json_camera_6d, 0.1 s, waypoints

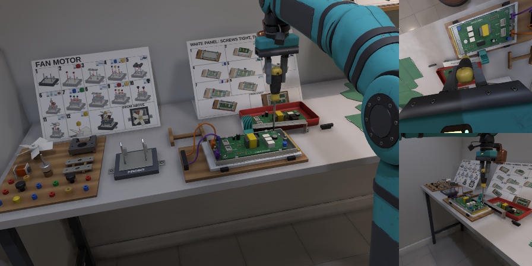R 222 -158 936, 8 88 47, -99 13 -6, 31. Camera 566, -8 -86 -50
{"arm": {"position": [0.222, -0.158, 0.936], "rotation": [0.112, 0.457, -0.882, -0.990, 0.125, -0.061], "gripper": 0.031}}

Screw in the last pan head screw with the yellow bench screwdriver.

{"arm": {"position": [0.221, -0.158, 0.936], "rotation": [0.646, 0.309, -0.698, -0.756, 0.380, -0.532], "gripper": 0.000}}
